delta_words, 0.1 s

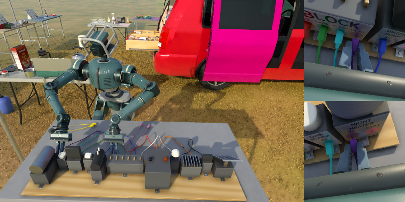R -528 843 761, -2 75 -66, -100 0 3, 12. L -208 843 758, 0 75 -67, -100 0 1, 12. Base. Camera 894, 1 52 85, 100 -2 0

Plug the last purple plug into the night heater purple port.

R left 1 near 8 tipaway 0 close 11 L near 8 close 12
